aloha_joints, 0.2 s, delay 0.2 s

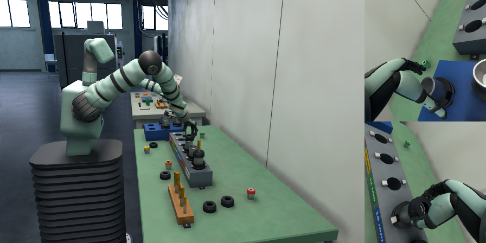R joints 132 45 -136 109 -122 18 -104, 528 -80 153, 0 0 -100, 84 54 0, 43, tips 13 10 104, 20 65 105, 5 66 105. L joints 86 88 -95 87 134 -40 -21, 557 404 127, 0 0 -100, -84 53 0, 81, tips 13 11 103, 20 -89 104, 5 -90 105. Torso joints 225. Camera 239 -1313 576, 19 95 -26, 98 -20 1
[1.497, 1.535, -1.652, 1.515, 2.342, -0.707, -0.370, 1.00, 0.013, 0.011, 0.103, 0.020, -0.089, 0.104, 0.005, -0.090, 0.105, 2.312, 0.794, -2.375, 1.901, -2.125, 0.315, -1.820, 0.53, 0.013, 0.010, 0.104, 0.020, 0.065, 0.105, 0.005, 0.066, 0.105, 0.225]

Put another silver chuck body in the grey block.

[1.497, 1.535, -1.652, 1.514, 2.342, -0.707, -0.370, 1.00, 0.013, 0.011, 0.103, 0.020, -0.089, 0.105, 0.005, -0.090, 0.105, 2.255, 0.807, -2.306, 1.918, -2.240, 0.468, -1.720, 0.34, 0.014, 0.030, 0.101, 0.019, 0.056, 0.104, 0.005, 0.056, 0.103, 0.225]
